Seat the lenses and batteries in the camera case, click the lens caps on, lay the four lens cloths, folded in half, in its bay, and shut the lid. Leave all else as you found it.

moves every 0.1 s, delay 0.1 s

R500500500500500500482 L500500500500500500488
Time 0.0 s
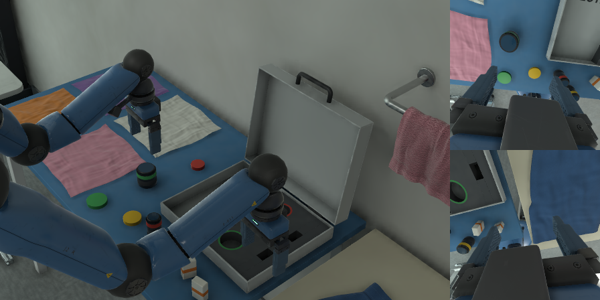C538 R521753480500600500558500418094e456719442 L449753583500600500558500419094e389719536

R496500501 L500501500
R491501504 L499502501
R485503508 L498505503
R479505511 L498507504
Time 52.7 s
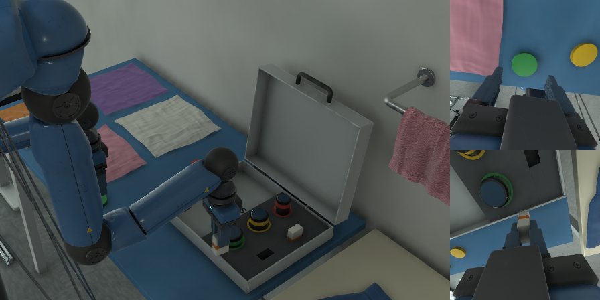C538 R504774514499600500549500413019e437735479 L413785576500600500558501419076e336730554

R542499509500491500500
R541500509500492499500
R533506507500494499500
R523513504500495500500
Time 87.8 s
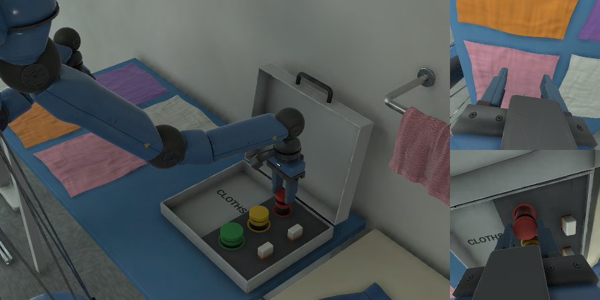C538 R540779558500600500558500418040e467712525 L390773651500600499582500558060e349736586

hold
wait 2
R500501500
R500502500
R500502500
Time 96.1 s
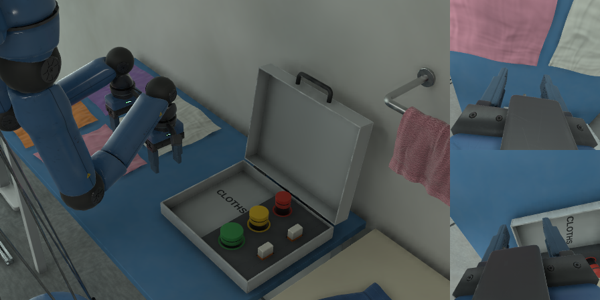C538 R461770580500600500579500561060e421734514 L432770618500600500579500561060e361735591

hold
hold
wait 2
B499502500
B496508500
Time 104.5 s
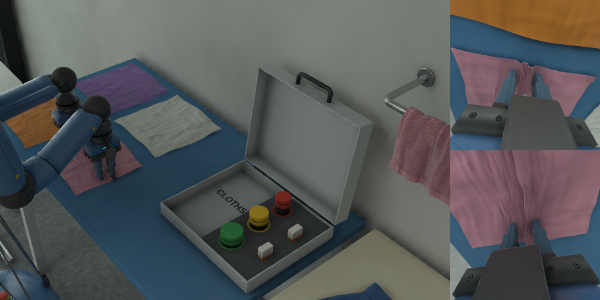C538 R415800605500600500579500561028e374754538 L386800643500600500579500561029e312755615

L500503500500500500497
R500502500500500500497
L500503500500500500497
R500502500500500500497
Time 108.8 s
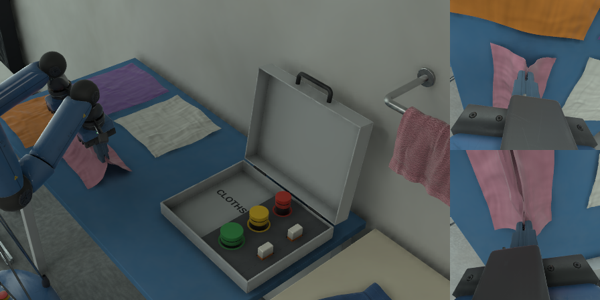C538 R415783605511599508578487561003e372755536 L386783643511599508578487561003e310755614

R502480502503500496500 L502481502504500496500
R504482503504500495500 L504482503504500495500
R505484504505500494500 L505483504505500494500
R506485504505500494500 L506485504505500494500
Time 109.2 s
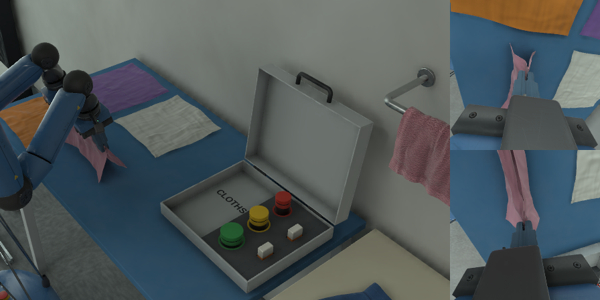C538 R416774606518597514577478560003e372755536 L387774644518598513577478560003e310755614

R506486504505500494500 L506486504505500494500
R506486504505500494500 L506486505505500494500
R506486504504500494500 L506486505505500494500
R506488504504500494500 L505488504504500495500
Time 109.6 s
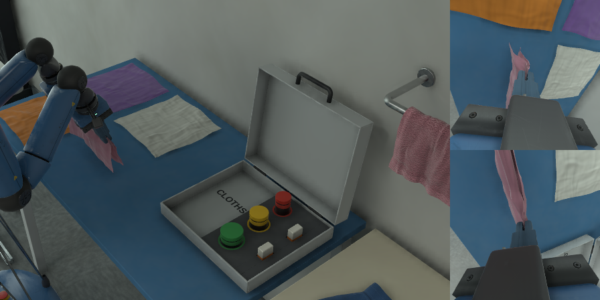C538 R419768608526594521574466558003e372755536 L390768646527594521575466558003e310755614

R505490504504500495500 L504490503504499496500
R503492502503500497500 L503492503503500496500
R502494501502500498500 L502494502502500497500
R501497501501500498500
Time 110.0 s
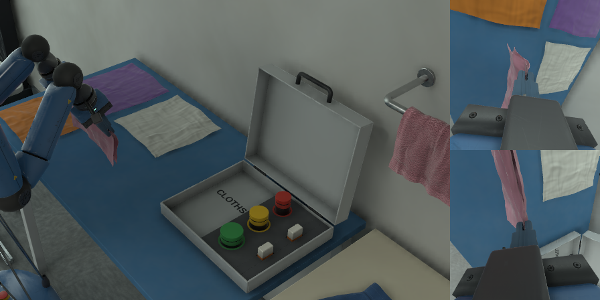C538 R421763610532591526572459556003e372755536 L392764647533591525572459556003e309755614

L501499500
hold
L500500500
hold
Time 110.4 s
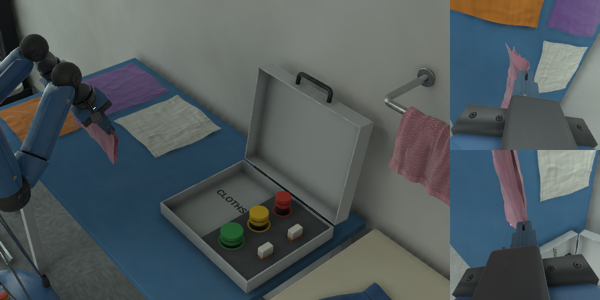C538 R421763610533591526572458556003e372755536 L392763647533591526572458556003e309755614

hold
hold
B500500497
B501501489
B503501479
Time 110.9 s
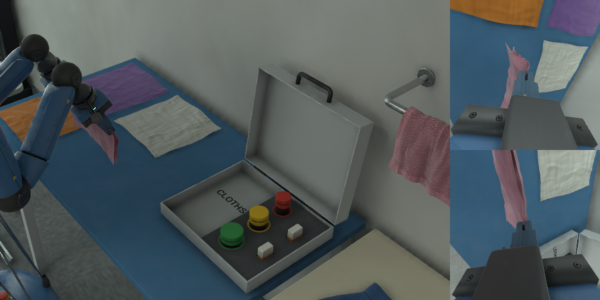C538 R422763608534591525572458555003e371755535 L393763646533591525572458555003e310755614

B505502468
B506502458
B506503449
B507503442
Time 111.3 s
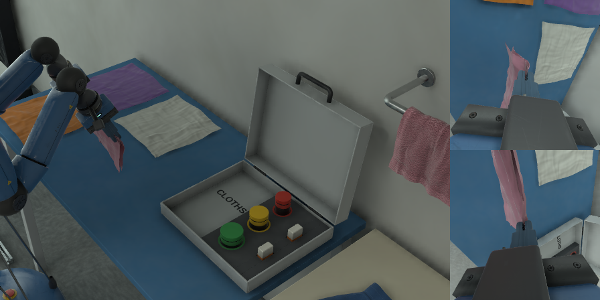C538 R429763597536591521579458545003e370755531 L405763638536591521579458546003e319755617

R500500499 B508503436
B509503430
B510503426
B510504424
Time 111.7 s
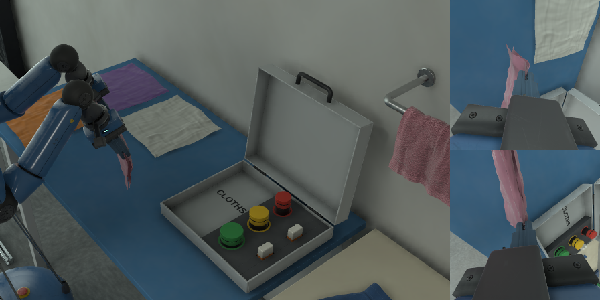C538 R437763576540591513586458528003e365755524 L423763621540591513586458528003e334755619

B510504423
B510503424
B510503427
B509503430
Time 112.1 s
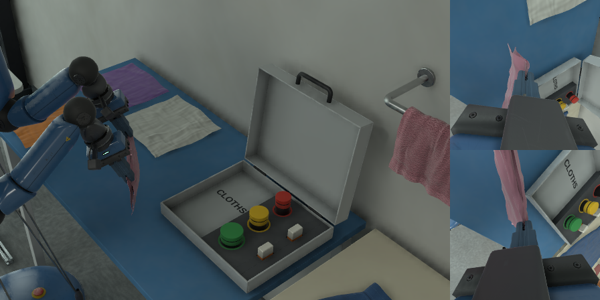C538 R442763552542591503590458507003e359755517 L438763599542591503591458507003e351755617

B508503435
B507503442
B506503449
B506502457
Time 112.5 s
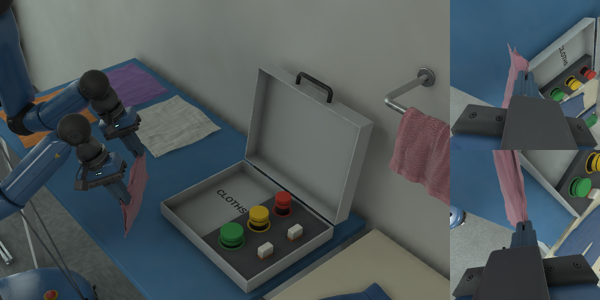C538 R441763532542591495590458490003e353755513 L446763579541591495590458490003e364755613

B505502467
B503501478
B501501489
hold
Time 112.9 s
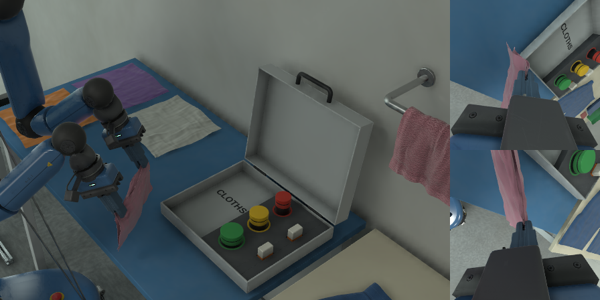C538 R440763524541591492589458483003e351755512 L448763571541591492589458483003e369755611

hold
hold
hold
hold
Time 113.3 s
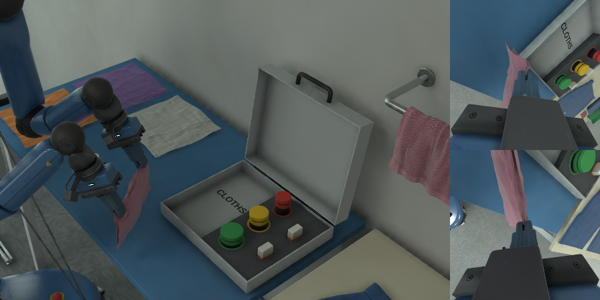C538 R439763524542591492589458483003e351755512 L448763571541591492589458483003e369755611

hold
hold
hold
hold
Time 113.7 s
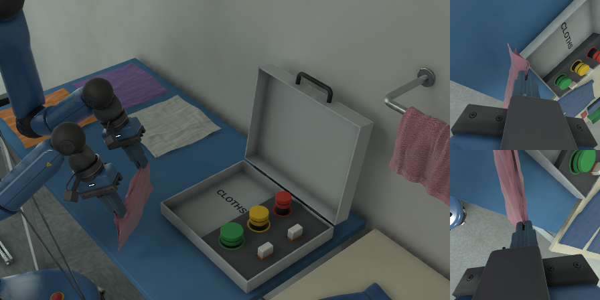C538 R439763524541591492589458483003e351755512 L448763571541591492589458483003e369755611

hold
hold
hold
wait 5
R502499502500501500500 L504499501500501500500
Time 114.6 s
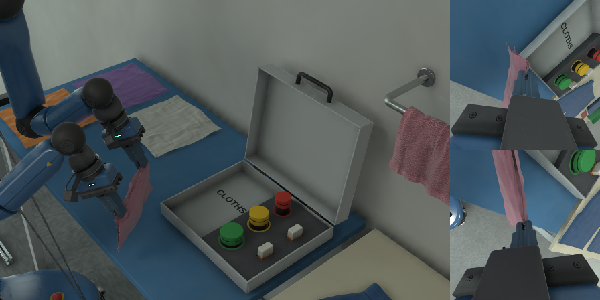C538 R439763524541591492589458483003e351755512 L448763571541591492589458483003e369755611

R505498504500503500500 L509498503500503500500
R508498505500505500500 L515498504500505500500
R510497507500506500500 L519498505500505500500
R512497509500506500500 L524497506500506500500
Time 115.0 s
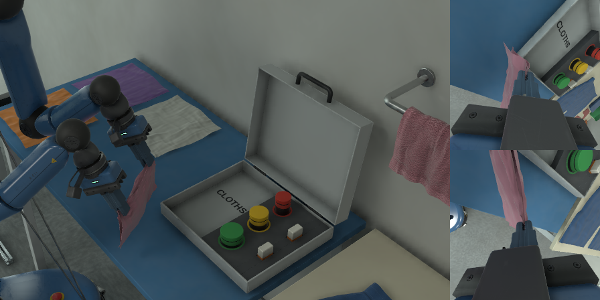C538 R442762527541591489588458477003e355754514 L454762572540591490588458478003e373755609

R515496510500508500500 L527497507500508500500
R515497511500509500500 L528496508500509499500
R515497512500508500500 L528496508500509499500
R515496512500508500500 L528496507500508500500
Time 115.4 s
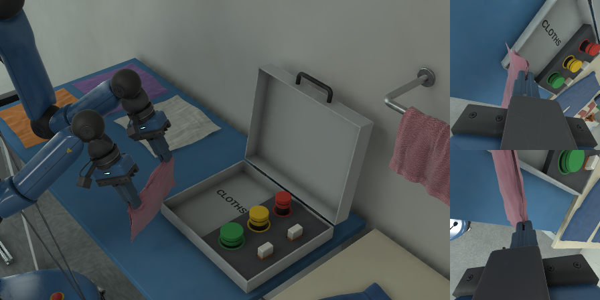C538 R449761531539591485585458467003e363752518 L467761575539591484584458467003e382753607

R515495511500508499500 L528496506500508500500
R516496511500508499500 L528496506501508499500
R517497511500508500500 L528497505500508499500
R518498510500508500500 L529498503500508500500
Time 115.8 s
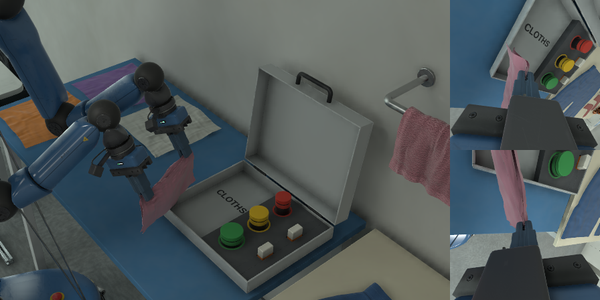C538 R457760536537591479579458457003e372748523 L479760578537591480580458456003e393750607

R519499508500508500500 L530499502500508500500
R520500507501507500500 L531499501500507500500
R521500506501507500500 L531499500500507499500
R521500505500507500500 L531499499500507499500
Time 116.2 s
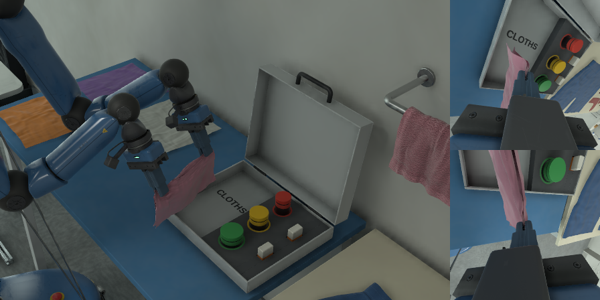C538 R466760539534591476574458447003e381744527 L493760578534591475574458448003e405745606

R521500506500507500500 L530500499500507500500
R521500507500507499500 L530500499500507500500
R521500507500507499500 L531500500500507499500
R521500507500507500500 L530500499500507499500
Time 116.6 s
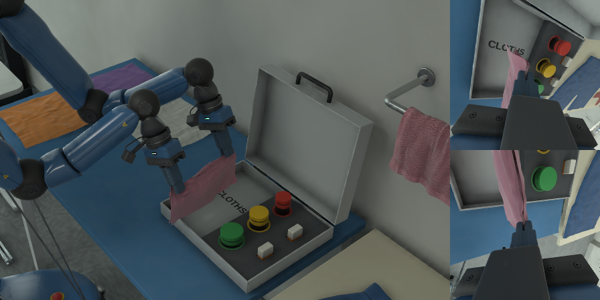C538 R475760542532591472568458440003e389738530 L507760577531591472568458440003e416738606

R521499507500507500500 L530499498500507500500
R521499507500508500500 L530499499500507500500
R521501506500507500500 L529501499500507499500
R521506504500506499500 L528506497500507499500
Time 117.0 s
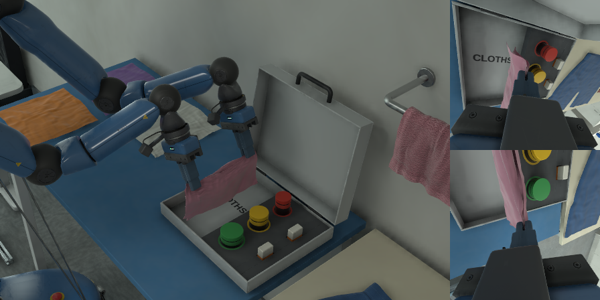C538 R485760545528591468561458433003e398729534 L521760577528591468561458433003e428728606

R519512501501505499500 L525511495500505499500
R513516497501503500500 L516515494500503499500
R507518494 L508518493
R504515494 L504515494
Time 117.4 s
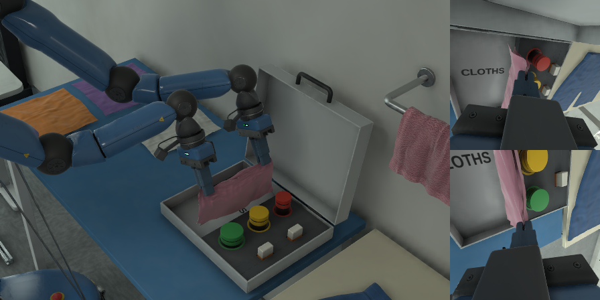C538 R492767544526591467557458429003e403725534 L529767574526591467557458429003e434721604

R502511496 L502510496
R501505498 L501505499
R500502500
hold
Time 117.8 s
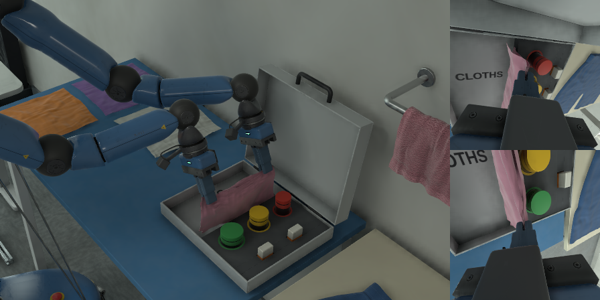C538 R492770543526591467557458429003e403725534 L529770573527591467557458429003e435721604

hold
hold
hold
hold
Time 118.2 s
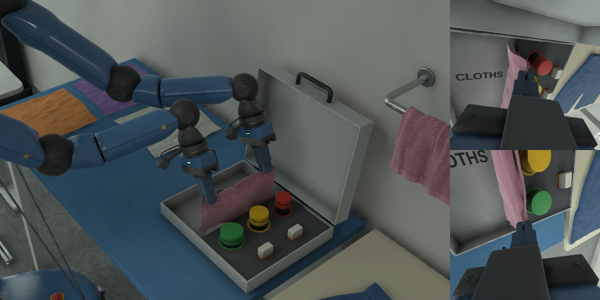C538 R492770543526591467557458429003e403725534 L529770573527591467557458429003e435721604

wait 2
R498501502 L499501501
R496503504 L497503503
R494505506 L494505506
R493507508 L493507508
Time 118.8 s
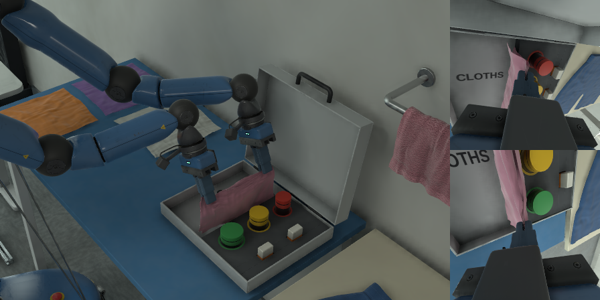C538 R491771544526591467557458429003e402726534 L528771574527591467557458429003e433723605

R491509510 L491509510
R490511511499501500500 L490510512
R489511512 L490512512
R490510512500500499500 L490511512
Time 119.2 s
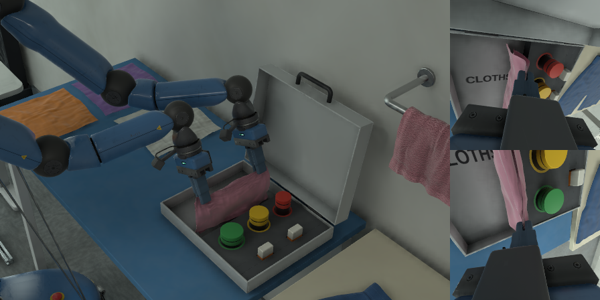C538 R488776549526590466557457429003e399728536 L525775579527590467557457430003e429728607

R490511512500500499500 L490511512
R489512512 L489512512
R490512512 L490512511499500499500
R491512511 L491512511
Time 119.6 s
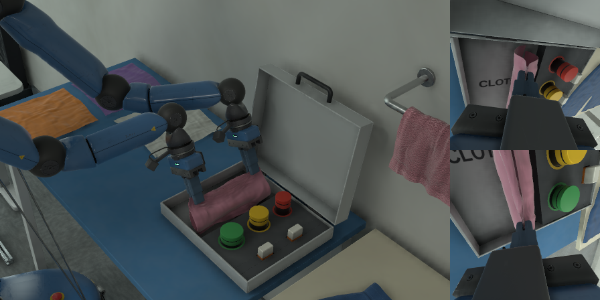C538 R483781555527590466556457430003e396730539 L520781584527590467557457430003e424733610

R491513510499500499500 L491513511
R491514510 L492514510
R492515509 L492515509
R493515508 L493515509499500499500
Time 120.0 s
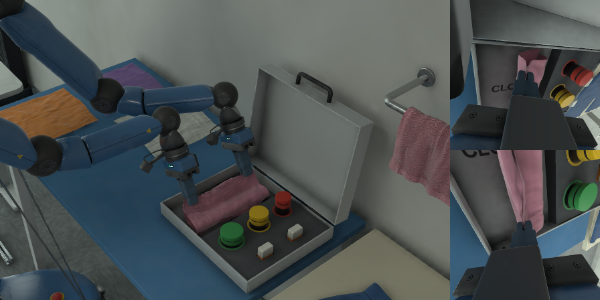C538 R479787559528590465556455430003e393731540 L517787589527590466556456430003e420736612

R493513507 L494513508
R494511506499500499500 L495510506
R496508505 L496508504
R497506504 L497506503
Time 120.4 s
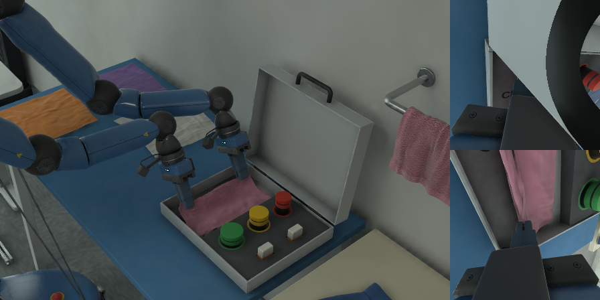C538 R477793562528589464556454431003e392731542 L514793592528589465556455430003e417738614

L498503502
hold
hold
hold
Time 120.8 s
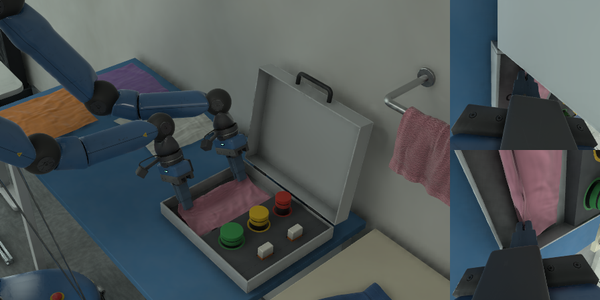C538 R476794563529589464556454430003e392731542 L513794593528589465556455430003e417738614

R499500500500500500515 L500500500500500500515
hold
R500500500 L500499500
hold
hold
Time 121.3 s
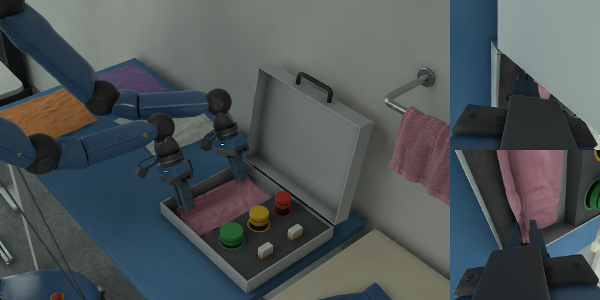C538 R476794563529589464556454431018e392731542 L513794593528589465556455430013e417738614

hold
hold
hold
R498496501 L499497501
R497493503 L497493503
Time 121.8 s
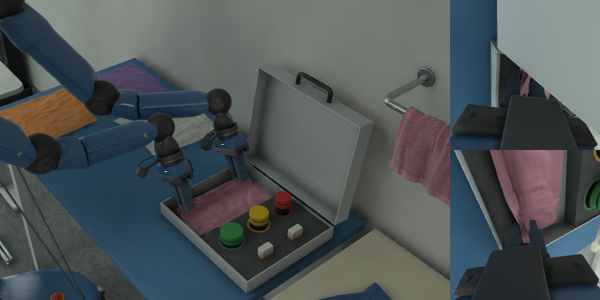C538 R476793563528589464556454430018e392731542 L513793593528589465556455430018e417738614

R496490505 L496489505
R495486505 L495486506
R494482506 L493483507
R493480507 L492481507
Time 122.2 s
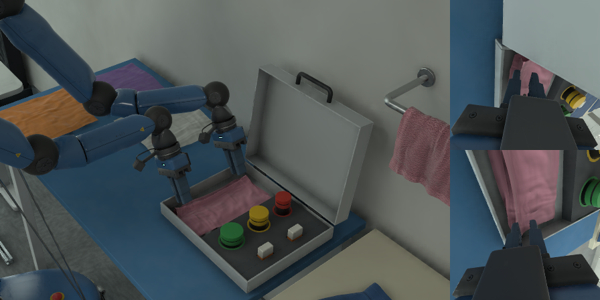C538 R474787566529589465556454430018e390732543 L511787595528589465556455430018e415740615

R491479507 L491479507
R490480506500500501500 L491479506
R490480505501500501500 L490480505
R490480504501500501500 L490480504501500501500
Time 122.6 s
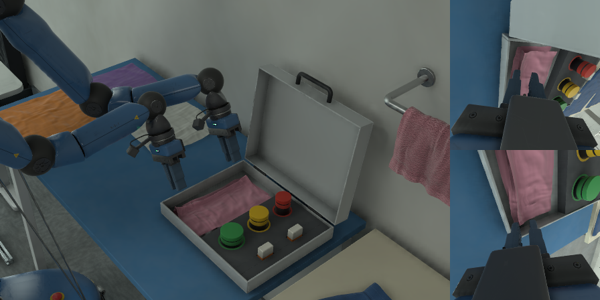C538 R470778569528589465556455430018e388733543 L507778598528589465556455430018e412742616

R491482503501500501500 L491482502
R493485502501500501500 L492485501501500501500
R494489501 L494489502
R496492501 L496492501501501501500
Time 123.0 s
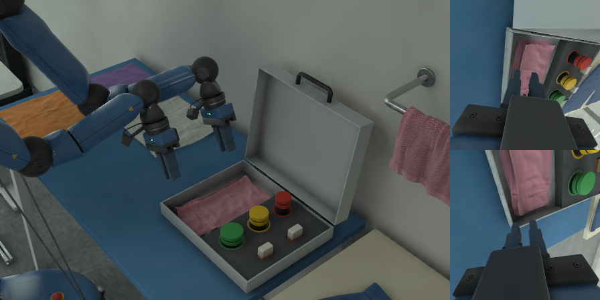C538 R467771570527590467557457430018e387734544 L504771599527590467557457430018e411742616

R498496500
hold
L500499500
R500500500
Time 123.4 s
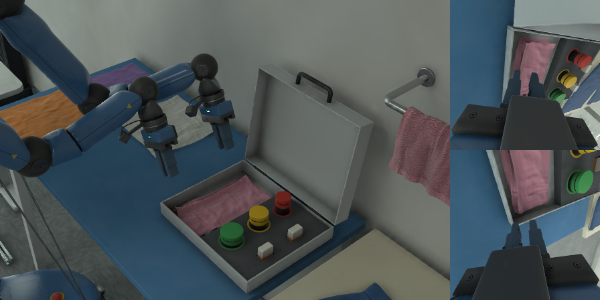C538 R466771570527590466557457430018e387734544 L503771599526591467557458429018e412742616

hold
hold
B500500503
B500500511
B500501522
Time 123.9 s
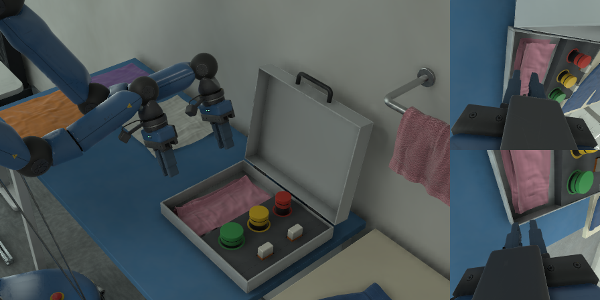C538 R466771571527590467558457430018e387734544 L503770602527591468558458430018e411742617

B499502533
B499502543
B499502553
B499502561
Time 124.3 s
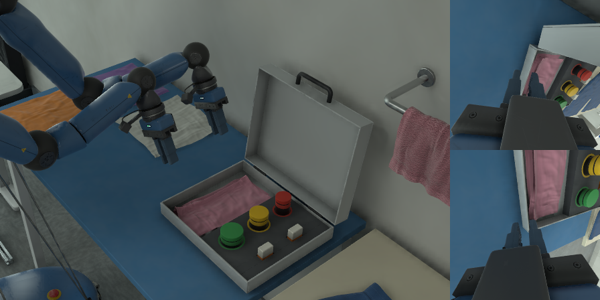C538 R464771590531590471566457439018e389734553 L497770625531591471566458438018e404742628

B499503567
B499503571
B499503575
B499503576
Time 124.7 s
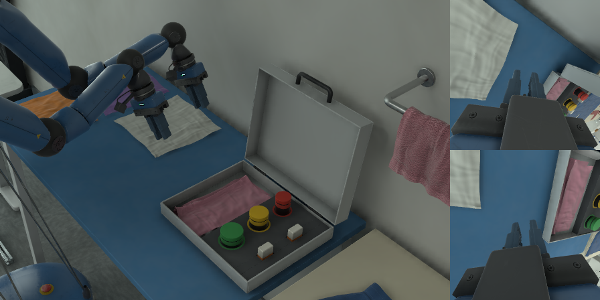C538 R456771619537590478578457454018e391734567 L480770660536591479578458454018e388742643

B499503575
B499503573
B499502569
B499502564
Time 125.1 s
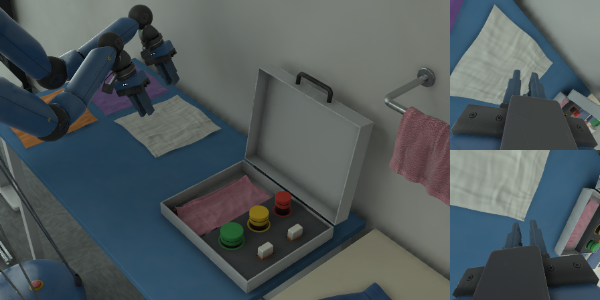C538 R440771648541590487586457473018e389734582 L454770693540591487586458473018e369742655

L500500499 B499502556
B500502547
B500502538
B500501528
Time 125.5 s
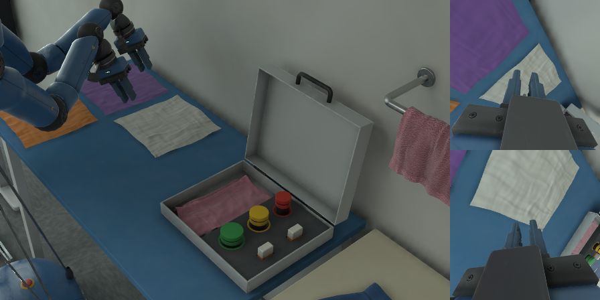C538 R426770664543590494589457487018e386734591 L433771711542591494590458486018e355742661

B499501516
hold
hold
hold
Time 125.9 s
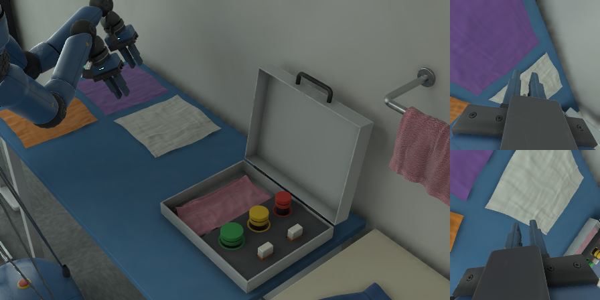C538 R423770667543590495590457489018e385734593 L429771714542591495590458489018e352742662

hold
hold
hold
hold
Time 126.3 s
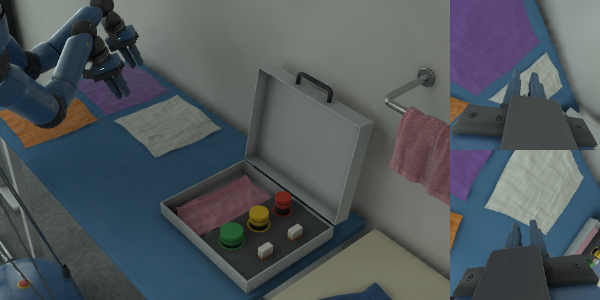C538 R424771667543590495590457489018e385734593 L429771714542591495590458489018e352742662

hold
R504501498500498501540 L501501498500498501540
R508503496500496502540 L502503497500496502540
R512505494500495503540 L503505495500495503540
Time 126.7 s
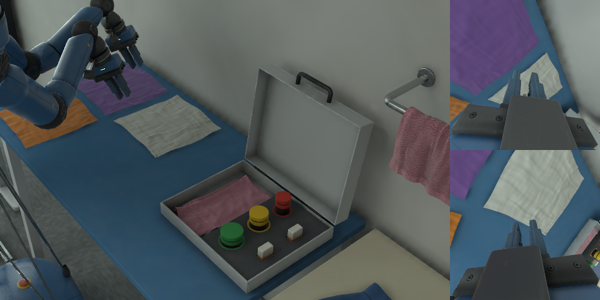C538 R425771666542591496591458492020e386735591 L430771713541591496591459491018e353742661

R515507493500493504540 L503507493501493504540
R519508491501491505500 L504508491501491505538
R522509490500490506500 L505509489500490506500
R524510490500489506500 L506510489499489506500
